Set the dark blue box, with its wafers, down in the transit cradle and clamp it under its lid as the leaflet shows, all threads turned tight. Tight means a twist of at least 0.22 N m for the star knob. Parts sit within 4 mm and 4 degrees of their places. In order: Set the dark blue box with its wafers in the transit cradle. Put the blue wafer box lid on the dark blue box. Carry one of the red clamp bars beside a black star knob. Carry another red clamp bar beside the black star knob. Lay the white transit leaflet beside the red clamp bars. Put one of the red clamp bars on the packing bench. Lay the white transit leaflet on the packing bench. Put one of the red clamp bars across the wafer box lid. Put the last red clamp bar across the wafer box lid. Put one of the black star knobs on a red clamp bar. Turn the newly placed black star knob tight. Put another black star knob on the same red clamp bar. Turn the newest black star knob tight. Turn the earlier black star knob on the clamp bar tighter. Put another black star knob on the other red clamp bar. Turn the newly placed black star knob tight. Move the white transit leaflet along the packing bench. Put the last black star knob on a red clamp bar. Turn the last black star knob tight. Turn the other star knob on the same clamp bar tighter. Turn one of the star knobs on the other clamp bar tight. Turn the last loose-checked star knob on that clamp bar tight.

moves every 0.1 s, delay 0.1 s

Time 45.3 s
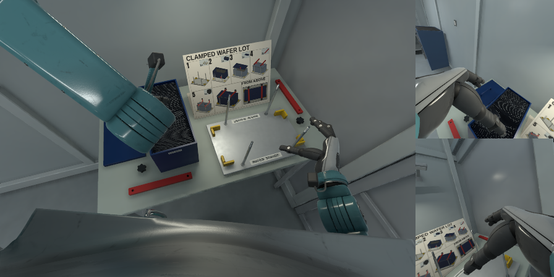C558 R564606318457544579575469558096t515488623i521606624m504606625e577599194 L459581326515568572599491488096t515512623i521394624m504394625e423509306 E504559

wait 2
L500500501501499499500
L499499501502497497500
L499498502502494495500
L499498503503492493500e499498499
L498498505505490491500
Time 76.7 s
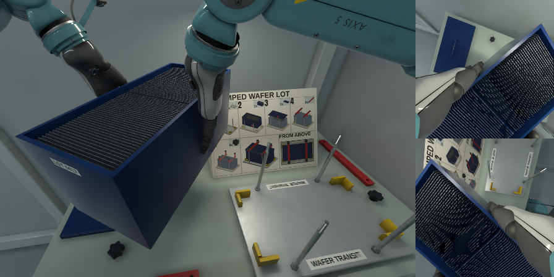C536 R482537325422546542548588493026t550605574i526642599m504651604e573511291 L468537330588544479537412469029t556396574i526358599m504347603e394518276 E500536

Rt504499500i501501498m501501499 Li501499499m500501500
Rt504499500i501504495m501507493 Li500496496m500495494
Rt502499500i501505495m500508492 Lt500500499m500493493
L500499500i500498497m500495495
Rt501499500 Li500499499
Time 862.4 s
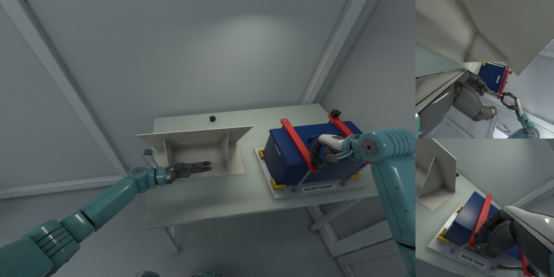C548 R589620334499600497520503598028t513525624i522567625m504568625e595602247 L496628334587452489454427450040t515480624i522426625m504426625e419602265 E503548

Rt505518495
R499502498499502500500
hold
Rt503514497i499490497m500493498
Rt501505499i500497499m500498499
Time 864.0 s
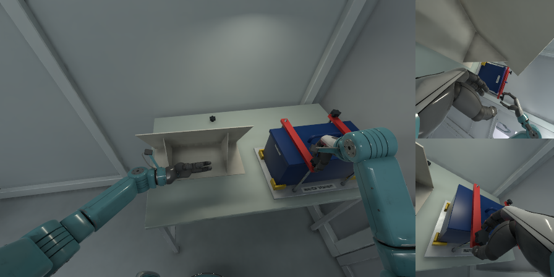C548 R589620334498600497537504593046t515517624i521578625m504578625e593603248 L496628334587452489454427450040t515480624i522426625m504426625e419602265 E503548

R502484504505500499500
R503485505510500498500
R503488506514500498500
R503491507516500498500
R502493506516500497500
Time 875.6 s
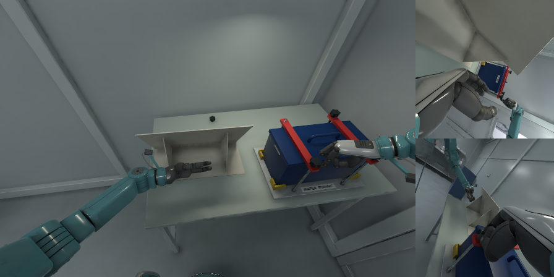C547 R593621330466594504413467537000t521544580i518545623m506544575e617580256 L496627334587451490453427450040t515480624i522426625m504426625e419602265 E503548

R486501501i500502501
R492500500i499506503
R495497498i499507503
R497491497i499506502
R499483498i499503501
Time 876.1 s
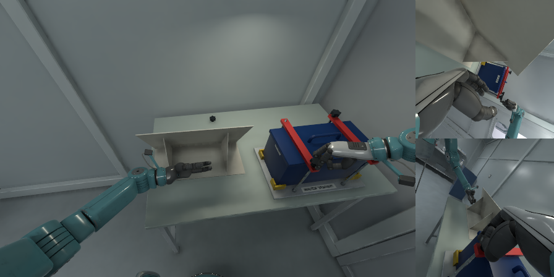C548 R587619329466594504413467537000t521544580i518547624m506544575e617581251 L496627334587451490453427450040t515480624i522426625m504426625e419602265 E503548

R501476500 L500500500
R501480502
Ri500499500
R500498500
hold
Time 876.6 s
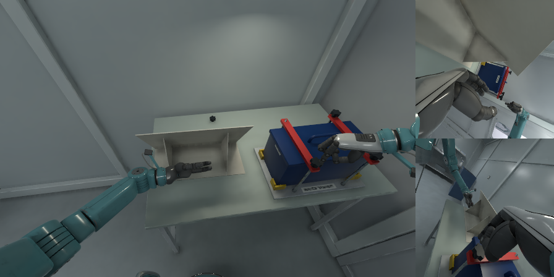C548 R587612329466594504413467537000t521544580i517548625m506544575e619579252 L496628334587451490453427450040t515480624i522426625m504426625e419602265 E503548

R500500500
Rt499500503i500504501m500500501
Rt499498518i498519504m500501513
Rt496480539i498539504m499512534
Rt495452540i502549501m498542547
Rt495447524i502540496m498554536
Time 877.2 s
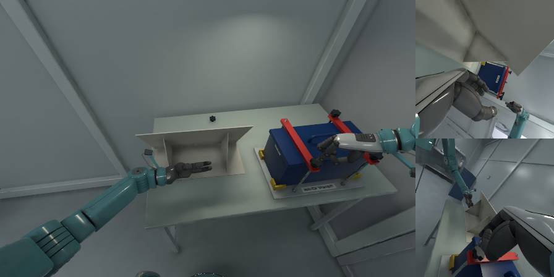C548 R587612329466594504413467537008t519537609i515572629m505548599e619579252 L496627334587451490453427450040t515480624i522426625m504426625e419602265 E503548

Rt498465507i504523496m500545517
Rt499484498i504512497m500524502
Rt500493499i503507498m500513500
hold
hold
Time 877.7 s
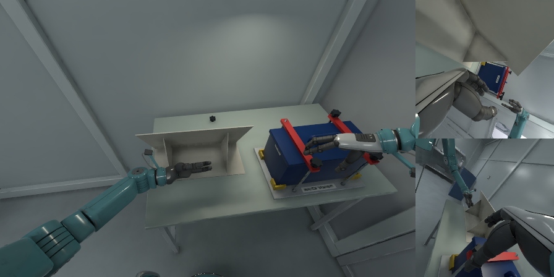C548 R587612329466594504413467537096t515490624i521604625m504602626e619579252 L496628334587451490453427450040t515480624i522426625m504426625e419602265 E503548

R500499500t500503501i500499500 L499499500
R499490501500499500500t500509502i500494501m500494500 L496491500501500501500
R497481502t500514502i500489501m500489500e505491503 L491482500504500502500e480494498
R491477503502496497500t500512500i500492499m500489499 L485480499508501504500
R485479504503492495500t500510499i500495498m500489499 L481482499512501506500
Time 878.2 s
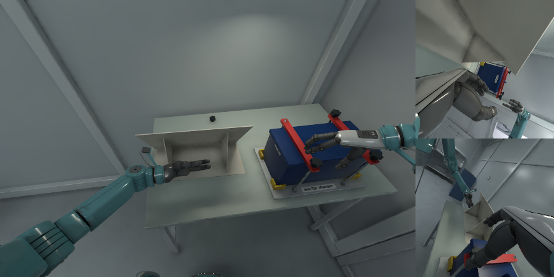C548 R587608329466594504413467536087t515496625i521597627m504600626e620577252 L494624334587453488454428449040t515480624i522426625m504426625e415601264 E503548

R484484504504489494500t500509499i500493499m500489500 L482486498514501507500
R484489502504487493500t500512500i500489500m500488500 L484488498515501507500
R484494498505486491500t500512500i500487500m500488500 L486489497516502507500
R484497496505485491500t500505500i500489500m500489500 L486489496517502508500
R484501494505485491500t500503500i500495500m500495500 L484489495517502508500
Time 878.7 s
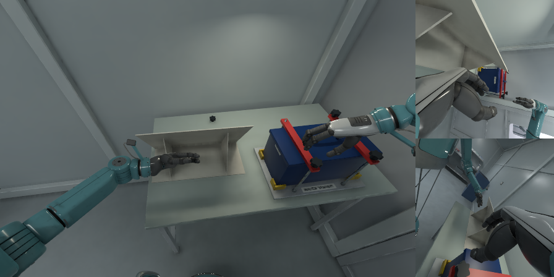C548 R579600330479598506403478513050t515515624i521580625m504580625e618574260 L485616332593471475462439431040t515480624i522426625m504426625e403596262 E503548

R484503493505485492500t500502500i500496500m500497500 L481489494517502508500
R487505492504488493500i500498500 L481489493517502508500
R490505493504490494500t500508499i500494499m500497499 L481488492518501508500
R492506494503491495500t500501500i500499500m500499500 L481488492518501509500
R492505494503492496500t500506500i500496500m500497500 L481489491518502509500
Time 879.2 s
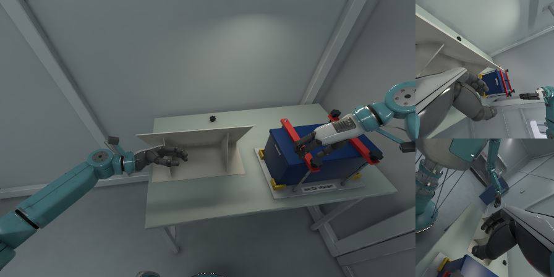C548 R572602326490599510401491489039t515520624i521573625m504575625e616574262 L475611328595496468469458415040t515480624i522426625m504426625e392591256 E503548

R495503496502495497500t500498501i500502501m500501501 L480489490517502508500e480485489
Rt500498500 L480488490517502508500
L480488490517502508500
L480489489517502508500
L480490489517501508500
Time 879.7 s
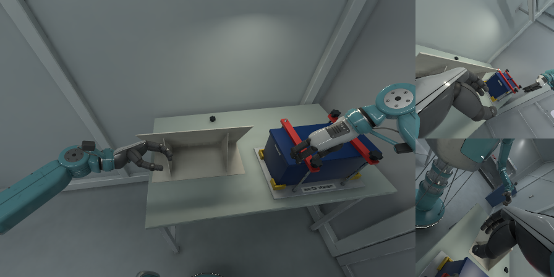C548 R571604325493599512402495483041t515519624i521574626m504575626e616574262 L464606323592522468471482406040t515480624i522426625m504426625e382583249 E503548

L480489488518502508500
L480489487518502508500
L480490488517502508500
L481491488517502509500
L481490487517502509500
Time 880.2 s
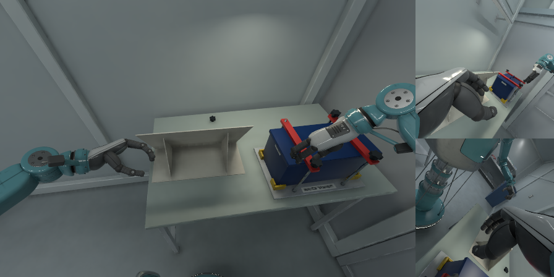C548 R571604325493599512402495483042t515518624i521575626m504575626e616574262 L455602317587543475470505405040t515480624i522426625m504426625e376576241 E503548

L482490486517502508500
L482491487517502508500
L483492487517501508500
L484493487517502508500
L484493487517502508500
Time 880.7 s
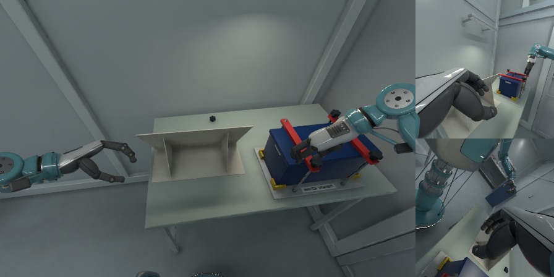C548 R571604325493599512402495483042t515518624i521575626m504575626e616574262 L445598311577562490465530411040t515480624i522426625m504426625e371568229 E503548

L485493487518502508500
L486494487518502509500e507506472
L487495487517502509500
L488495488517502508500
L489495488517501508500
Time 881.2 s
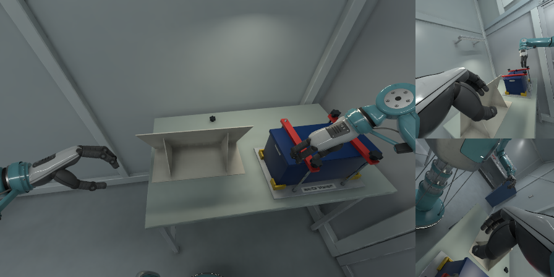C548 R571604325493599512402495483042t515518624i521575626m504575626e616574262 L437595304566575510455550426040t515480624i522426625m504426625e374571214 E503548

L490496488516501508500
L491497488516502508500
L492498488515502507500
L493499488513501506500
L497500488509501505500
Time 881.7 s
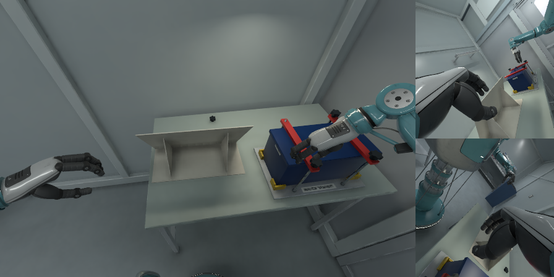C548 R571604325493599512402495483042t515518624i521575626m504575626e616574262 L430593298554577533445563445040t515480624i522426625m504426625e386579200 E503548

L501502488505501503500
hold
L501501498
L500500500
hold
R500499500
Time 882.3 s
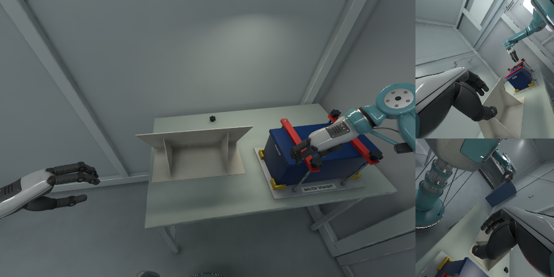C548 R571604325493599512402495483042t515518624i521575626m504575626e616574262 L430594294552577538442564450040t515480624i522426625m504426625e389580196 E503548

R500495500e499497500 L500495500e507505501
R500487500e497490500 L500487500e516509502
R500479500e496483500 L500479499e518505504
R500474500e496480501 L500475499e515499505
R500474500e496480501 L500475500500500500500e510494506
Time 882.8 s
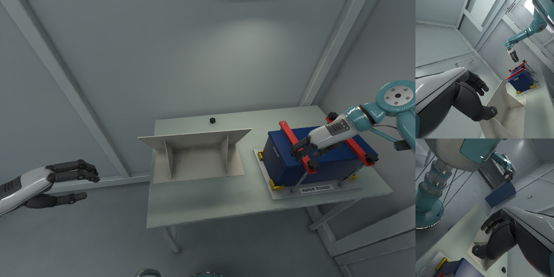C548 R571603327493599512402495483042t515518624i521575626m504575626e615576264 L430593296552577538442564450040t515480624i522426625m504426625e393588199 E503548

R500477500e496481500 L500477501e508491505
R500479500e496481500 L500478500e507488504
R500480500e497480500 L500479500e507487503
R500482500e497481499 L500482500e507487503
R500489500e496485498 L500489501e509489502
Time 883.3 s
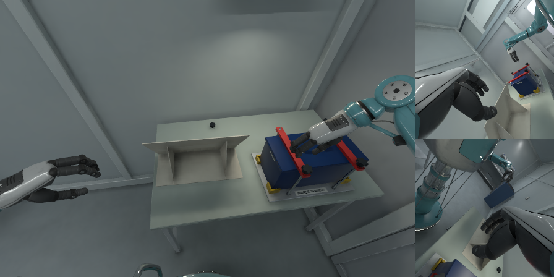C548 R571602329493599512402495483042t515518624i521575626m504575626e613576267 L430592298552576538442564450040t515480624i522426625m504426625e399594204 E503548

Le507496502
hold
hold
hold
R500499500
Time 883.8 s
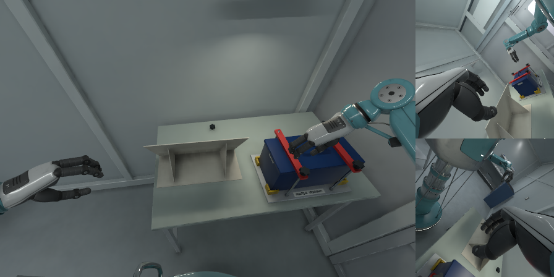C548 R571604330493599512402495483042t515518624i521575626m504575626e612577266 L430594299552576538442564450040t515480624i522426625m504426625e401596205 E503548

B500499501
B501498506
B501495515
B502491525
B502487534
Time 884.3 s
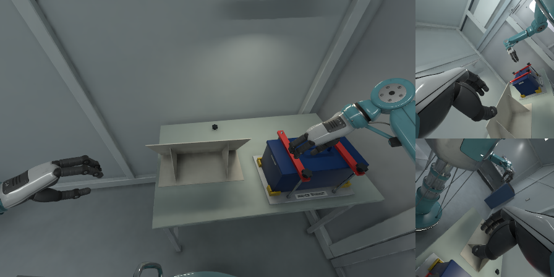C548 R571604330493599512402495483042t515518624i521575626m504575626e613577267 L431594299552576538442564450040t515480624i522426625m504426625e401596205 E503548

B503484541
B504482549
B505480556
B506478562
B506475567
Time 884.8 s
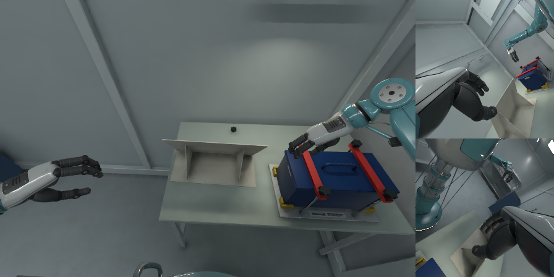C548 R571604330493599512402495483042t515518624i521575626m504575626e612577264 L430594299552576538442564450040t515480624i522426625m504426625e399596207 E503548

B506474572
B507472576
L500500500 B508471579
B508471580
B507471580
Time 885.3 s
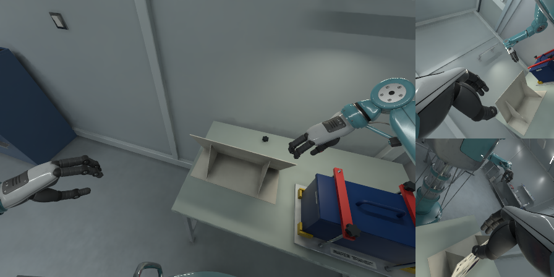C548 R571604330493599512402495483042t515518624i521575626m504575626e612577263 L430594299552576538442564450040t515480624i522426625m504426625e398596208 E503548

B507471580
B507472579
B507472577
B507473574
B507475569
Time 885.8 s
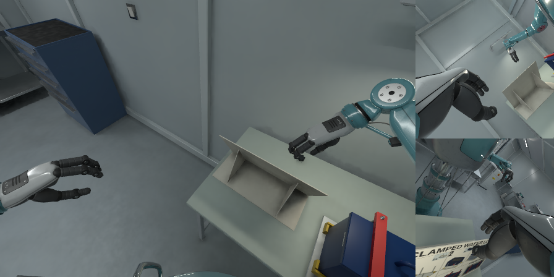C548 R571604330493599512402495483042t515518624i521575626m504575626e612577267 L430594299552576538442564450040t515480624i522426625m504426625e401596205 E503548

B506477563
B505479557
B504482551
B503484544
B503487535
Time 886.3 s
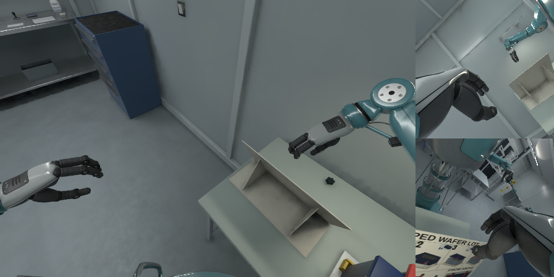C548 R571604330493599512402495483042t515518624i521575626m504575626e612577267 L430594299552576538442564450040t515480624i522426625m504426625e400596205 E503548

B502490527
B501494518
B501497509
hold
hold
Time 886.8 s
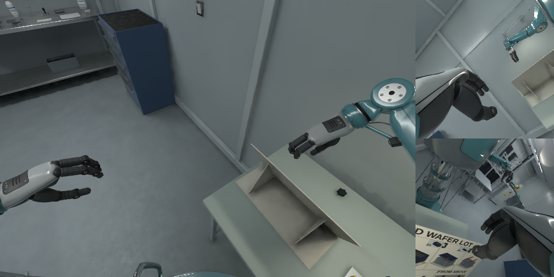C548 R571604330493599512402495483042t515518624i521575626m504575626e612577267 L430594299552576538442564450040t515480624i522426625m504426625e401596205 E503548

hold
hold
R496503497501496498500
R493506495503492495500
R491508494503491494500
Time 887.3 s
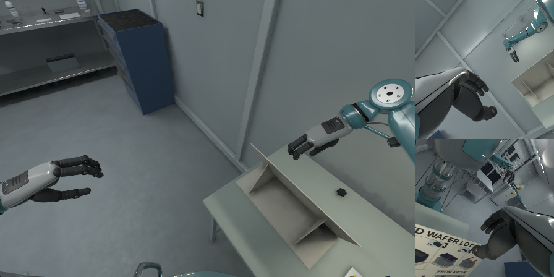C548 R569605329495599514403498477042t515518624i521575626m504575626e612577267 L430594299552576538442564450040t515480624i522426625m504426625e400596205 E503548

R491509493503490494500
R491511490504488493500
R491513487505486492500
R493513487505486492500
R496513487505486492500
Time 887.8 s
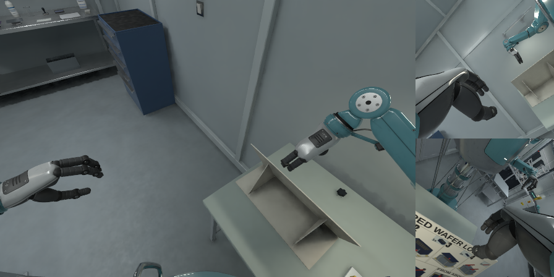C548 R565611324504598521411514457042t515518624i521575626m504575626e611579266 L430594299552576538442564450040t515480624i522426625m504426625e401596205 E503548

R499514486504487492500
R501515485503489493500
R505514486502493496500
R508511488
R506506493
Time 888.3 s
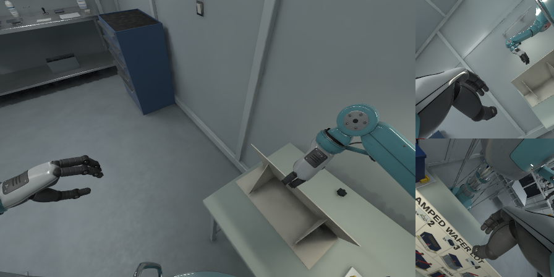C548 R567617317510596528421525444042t515518624i521575626m504575626e613579263 L430594299552576538442564450040t515480624i522426625m504426625e401596205 E503548

hold
hold
hold
E498500
E484501
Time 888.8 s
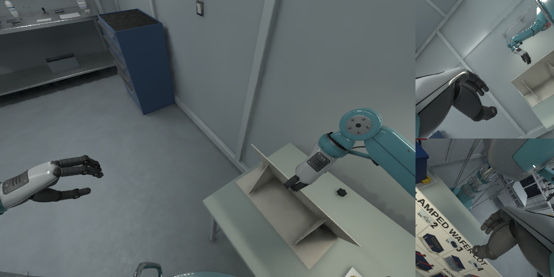C548 R568618316510596528421524444042t515518624i521575626m504575626e614579261 L430594299552576538442564450040t515480624i522426625m504426625e401596205 E503548

E456501
E422501
E391501
E371501
E364501
